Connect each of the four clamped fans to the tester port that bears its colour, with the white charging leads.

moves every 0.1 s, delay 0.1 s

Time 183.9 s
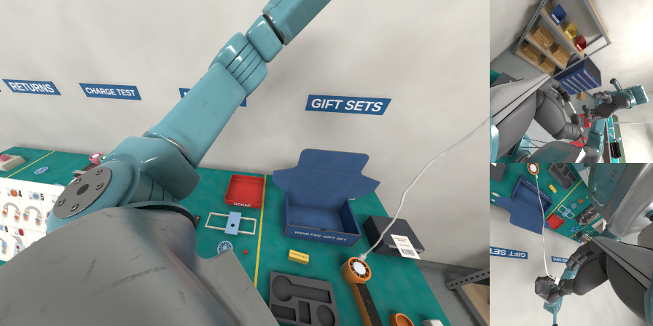C540 R575482287496503600436577495031t515524624i521569625m504570625e605512196 L567481303492508401415448503020t516478607i517432608m506455565e496515345 E554540

R499500520
R500500510501500500500
hold
hold
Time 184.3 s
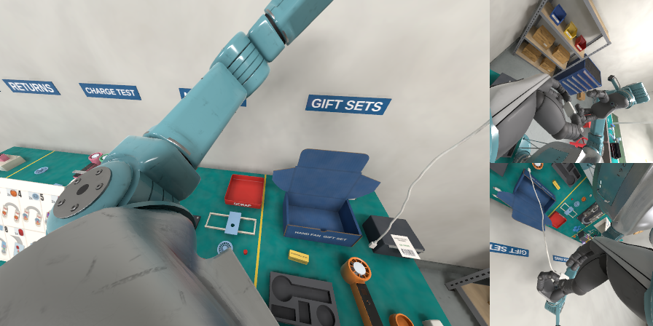C540 R575482291495503600436577495031t515524624i521569625m504570625e604511200 L568481303492508401414448503020t516478607i517432608m506455565e497515344 E554540

hold
L500500500
hold
hold
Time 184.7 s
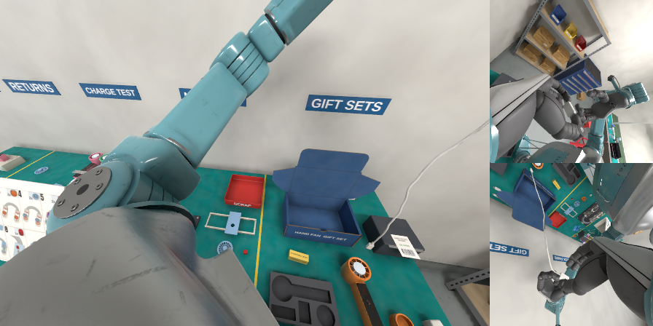C540 R575482291496502600436577495031t515524624i521569625m504570625e604511200 L568481303492508401414448503020t516478607i517432608m506455565e497515344 E554540

E489494
E464482
E430467
E399453
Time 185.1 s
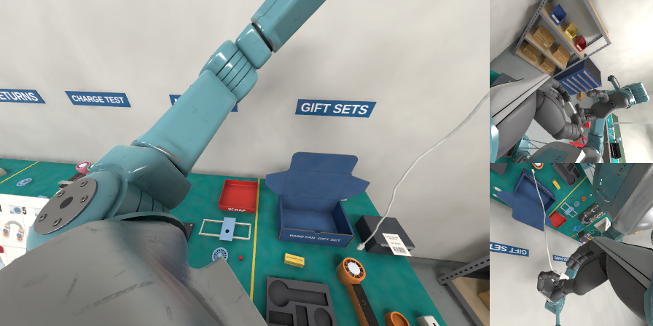C536 R567483299483503598437577487031t515524624i521569625m504570625e608512213 L558482310505508400415448492020t516478607i517432608m506455565e482516342 E547537

E379443
E373440
E384445
E409458
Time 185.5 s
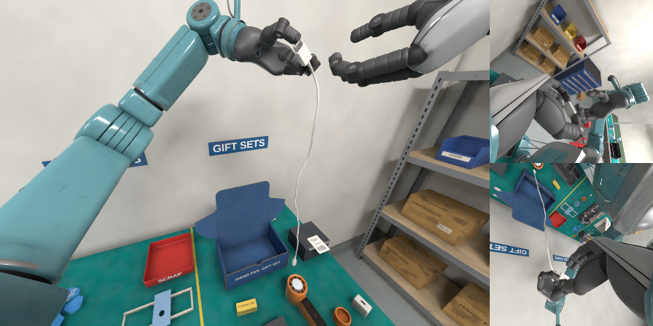C521 R518489322431503573455577455031t515524624i521569625m504570625e600518272 L505488327559508419433448446020t516478607i517432608m506455565e424521312 E514521

E445474
hold
hold
hold
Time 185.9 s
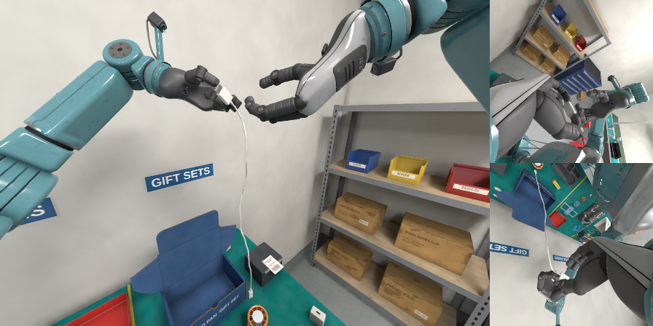C517 R505490324422503563461577449031t515524624i521569625m504570625e593519285 L492489326569508428441448438020t516478607i517432608m506455565e414523300 E506517

hold
hold
hold
hold
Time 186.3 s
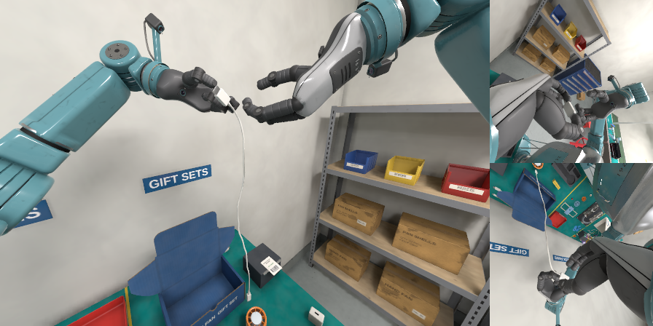C517 R505490324422503563461577449031t515524624i521569625m504570625e593519285 L491489326569508428441448438020t516478607i517432608m506455565e413523300 E506517

hold
hold
hold
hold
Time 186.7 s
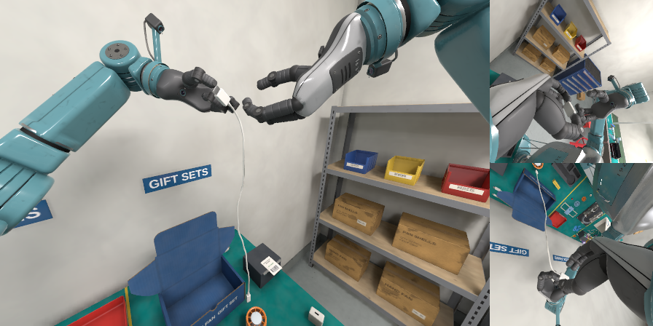C517 R505490324422503563461577449031t515524624i521569625m504570625e593519285 L491489326569508428441448438020t516478607i517432608m506455565e413523300 E506517

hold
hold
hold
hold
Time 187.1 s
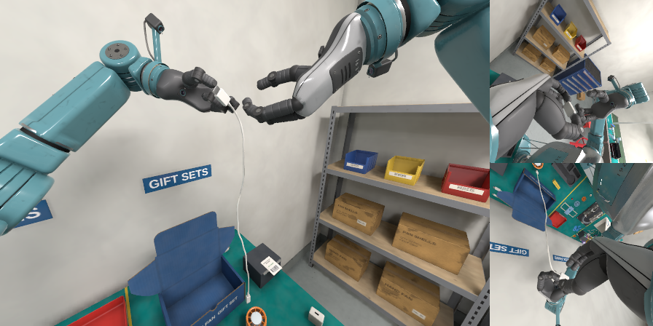C517 R505490324422503563461577449031t515524624i521569625m504570625e593519285 L491489326569508428441448438020t516478607i517432608m506455565e413523300 E506517

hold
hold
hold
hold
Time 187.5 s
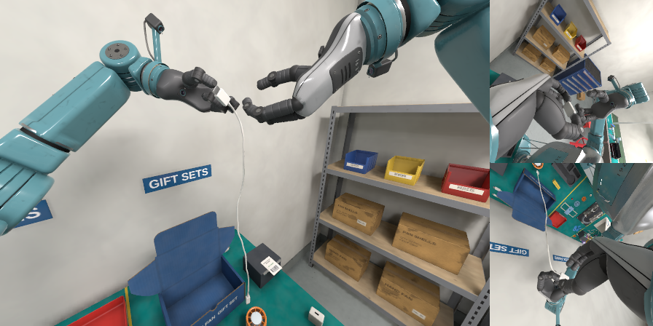C517 R505490324422503563461577449031t515524624i521569625m504570625e593519285 L491489326569508428441448438020t516478607i517432608m506455565e413523300 E506517

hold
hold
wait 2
R499500500
R495501500503501501500
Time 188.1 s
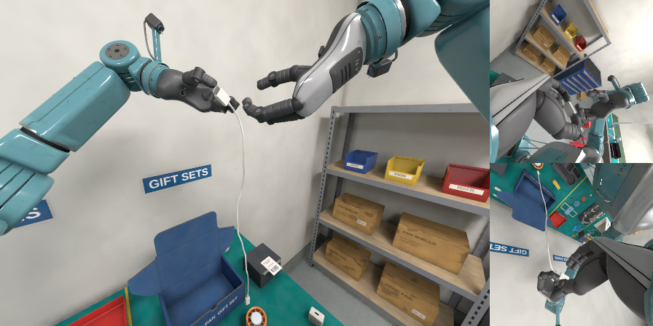C517 R505490324422502563461577449031t515524624i521569625m504570625e593519285 L491489326569508428441448438020t516478607i517432608m506455565e413523300 E506517

R490503500506502502500
R485505500509502504500e504505500
R481505500511502505500
R482504500510502504500
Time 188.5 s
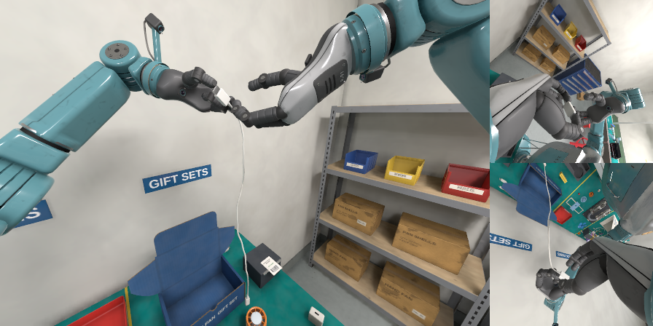C517 R499491324424491565456580460031t515524624i521569625m504570625e594521286 L491489326569508428441448438020t516478607i517432608m506455565e414523300 E506517

R484503502508502503500
R487501505
R490499506
R492498507
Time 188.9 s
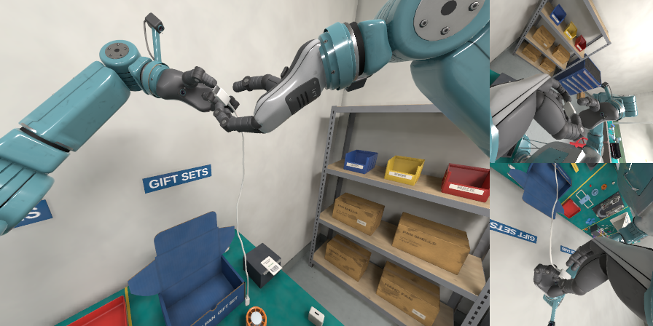C517 R493491325426484565453581466031t515524624i521569625m504570625e592522287 L491489326569508428441448438020t516478607i517432608m506455565e414523300 E506517

R493499507
hold
R499500501
hold
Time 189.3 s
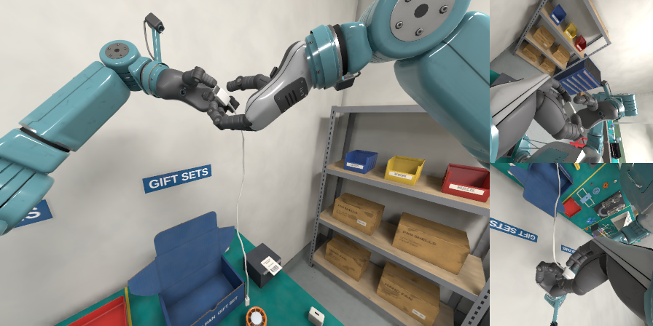C517 R491491327426484565453581466031t515524624i521569625m504570625e589521288 L491489326569508428441448438020t516478607i517432608m506455565e414523300 E506517

Lt500499499
Rt500503500i500499500m500497500
Rt500505500i500496500m500495500
hold
Rt500504500i500496500m500495500
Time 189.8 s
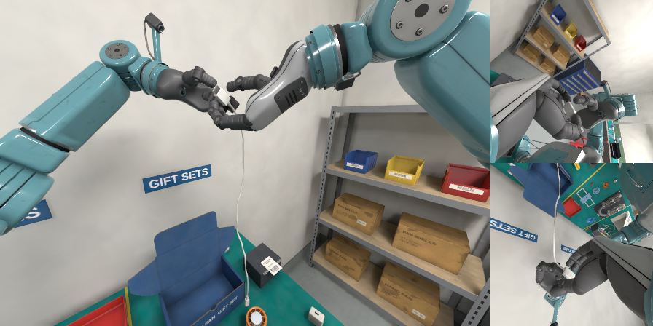C517 R491491327426484565453581466024t515528624i521566625m504566625e589521288 L491489326569508428441448438020t517479607i518432608m506455565e414523300 E506517

Rt500504500i500496500m500495500
Rt500504500i500496500m500495500
Rt500504500i500496500m500495500
R500500500501500500500t500504500i500496500m499500500
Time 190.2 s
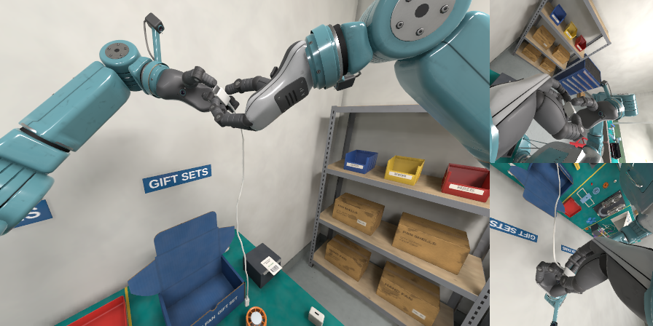C517 R491491327426484565453581466016t515532624i521562625m504562626e589521288 L491489326569508428441448438020t517479607i518432608m506455565e414523300 E506517

Rt500499500i500496500
Rt500505498i500497499m500497498
Rt501512496i500493497m501494497
Rt502518494i500490496m501492497
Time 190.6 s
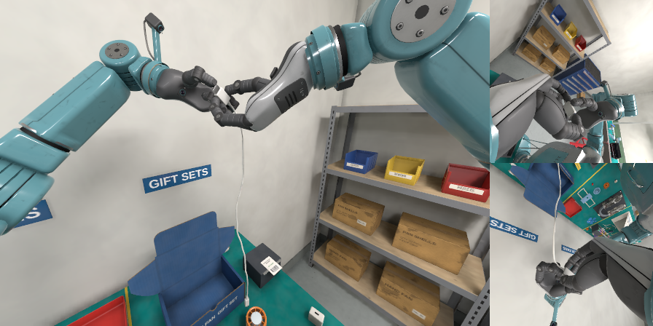C517 R491491327426484565453582467014t515532624i521561625m504561625e590521288 L491489326569508428441448438020t517479607i518432608m506455565e414523300 E506517

hold
Rm500494498
hold
hold
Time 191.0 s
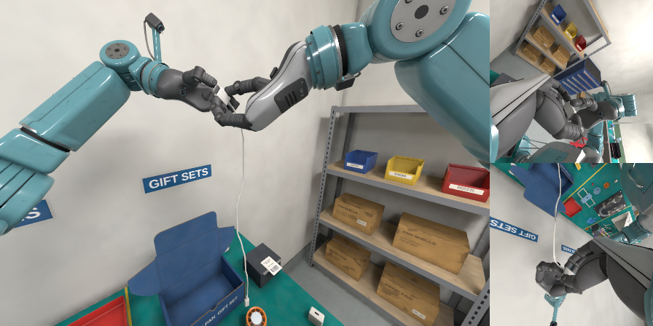C517 R491491327426484565453582467012t516534624i521560625m504561625e590521288 L492489326569508428441448438020t517479607i518432608m506455565e414523300 E506517

hold
Lt500499499i500502499
Lt499500500i500501500
Lt500501500i500499500
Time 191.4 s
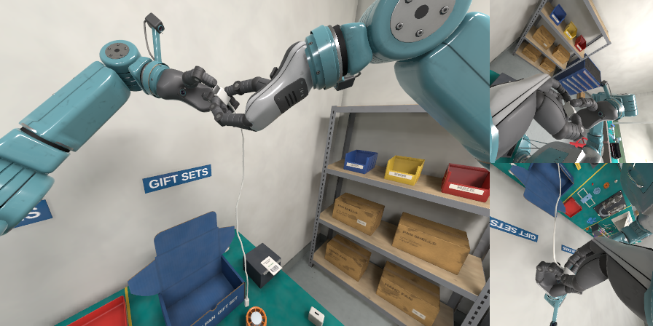C517 R491491327426484565453582467012t516534624i521561625m504561625e590521288 L491489326569508428441448438020t517479607i517432608m506455565e414523300 E506517

Lt500502500i500498500
Lt500503500i500497500
Lt500504500i500497500
Lt499503500i499493500m500501503
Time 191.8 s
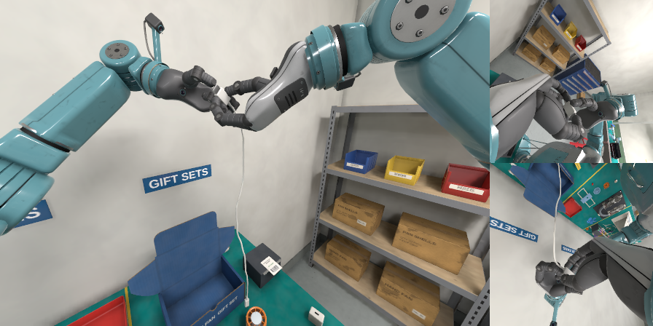C517 R491491327426484565453582467012t516534624i521561625m504561625e590521288 L491489326569508428441448438025t517482607i517429608m506455565e414523300 E506517

Lm500501505
Li499496500m500500506
Lm500500506
hold
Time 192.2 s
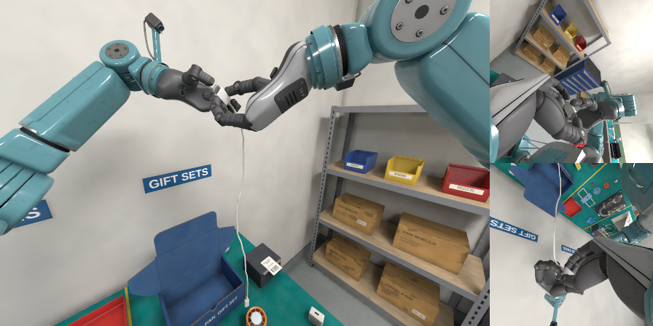C517 R491491327426484565453582467012t516534624i521561625m504561625e590521288 L491489326569508428441448438029t516483607i516423608m506456570e414523300 E506517

Lt500499500
Lm500500501
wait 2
L494499504
L486499509
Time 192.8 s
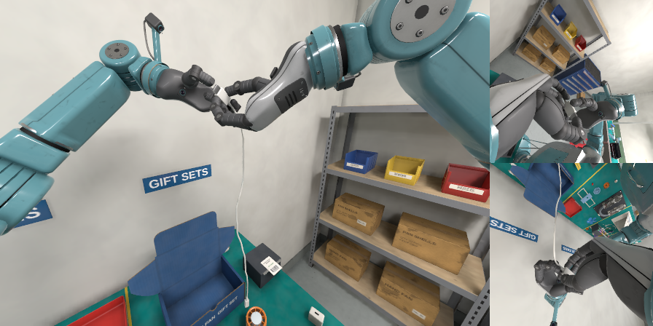C517 R491491327426484565453582467012t516534624i521561625m504561625e590521288 L491489327569508428441448438028t516483607i516423608m506456574e414523300 E506517

L478498515
L473498519
L473497519
L477498516
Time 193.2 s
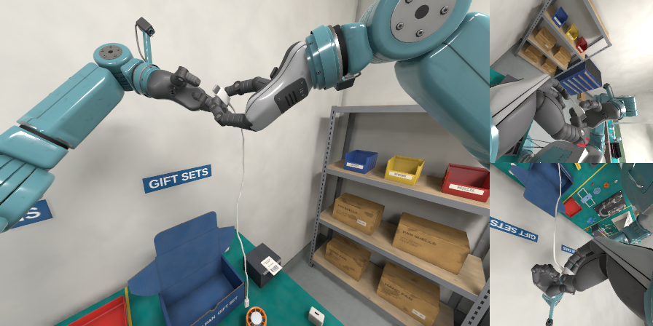C517 R491491327426484565453582467012t516534624i521561625m504561625e590521288 L480488334569508428441448438028t516483607i516423608m506456574e416520300 E506517

R502498501498502501500 L487502509502499502500
R504495503496505503500 L498507503504498505500
R506492506494508505500 L504511500507497509500
R509490507492509507500 L507515500509496512500
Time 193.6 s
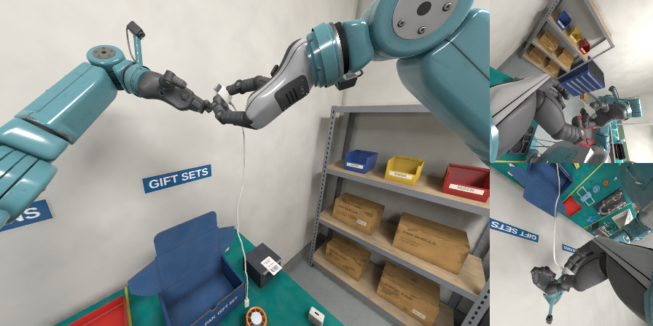C517 R493490328429484569449579466012t516534624i521561625m504561625e590520287 L477490336570514430445448435028t516483607i516423608m506456574e417518299 E506517

R511489508491511508500 L508517499510496514500
R511488509490512508500 L509519499511496515500e493494494
R510488510490512508500 L509519499512496515500
R510488510490512509500 L508519499512496514500
